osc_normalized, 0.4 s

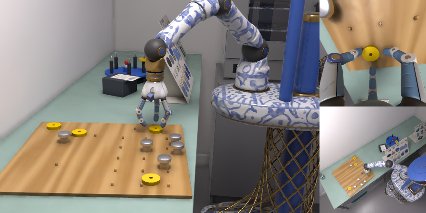R 429 426 47, -1 0 -100, 86 -52 -1, 57, tips 0 -36 146, 31 18 147, -32 18 147. Base. Camera 261 1699 530, 11 -94 -32, -99 -12 2

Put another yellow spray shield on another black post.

[-0.032, -0.016, -0.096, 0.004, -0.013, 0.014, 0.19, 0.000, 0.000, 0.000, 0.000, 0.000, 0.000, 0.000, 0.000, 0.000, 0.000, 0.000, 0.000]
